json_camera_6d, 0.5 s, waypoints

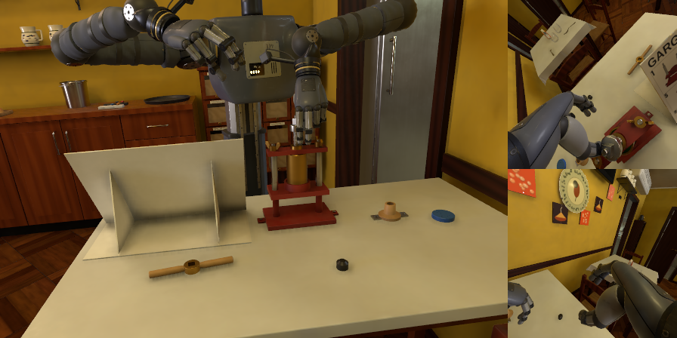R -50 -198 677, 63 73 26, 46 -8 -88, 59, tips 15 10 124, 24 84 125, 6 84 125, -10 40 66, -22 39 60. L 124 -91 863, 8 84 54, 5 -55 84, 55, tips 9 -11 124, 24 -81 125, 6 -81 126, -10 -40 66, -21 -39 60. Camera 465, -6 -94 -33
{"right": {"position": [-0.050, -0.198, 0.677], "rotation": [0.623, -0.677, 0.391, 0.465, -0.082, -0.882], "gripper": 0.059, "thumb": [0.015, 0.010, 0.124], "index": [0.024, 0.084, 0.125], "middle": [0.006, 0.084, 0.125], "ring": [-0.010, 0.040, 0.066], "little": [-0.022, 0.039, 0.060]}, "left": {"position": [0.124, -0.091, 0.863], "rotation": [-0.996, 0.036, 0.085, 0.052, -0.547, 0.836], "gripper": 0.055, "thumb": [0.009, -0.011, 0.124], "index": [0.024, -0.081, 0.125], "middle": [0.006, -0.081, 0.126], "ring": [-0.010, -0.040, 0.066], "little": [-0.021, -0.039, 0.060]}}

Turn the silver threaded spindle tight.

{"right": {"position": [-0.053, -0.198, 0.677], "rotation": [0.623, -0.678, 0.391, 0.464, -0.082, -0.882], "gripper": 0.059, "thumb": [0.015, 0.009, 0.124], "index": [0.024, 0.084, 0.125], "middle": [0.006, 0.084, 0.125], "ring": [-0.010, 0.041, 0.066], "little": [-0.021, 0.039, 0.059]}, "left": {"position": [0.094, -0.090, 0.875], "rotation": [-0.996, 0.036, 0.082, 0.050, -0.544, 0.837], "gripper": 0.050, "thumb": [0.020, -0.015, 0.124], "index": [0.024, -0.081, 0.125], "middle": [0.006, -0.082, 0.126], "ring": [-0.010, -0.040, 0.065], "little": [-0.021, -0.039, 0.060]}}
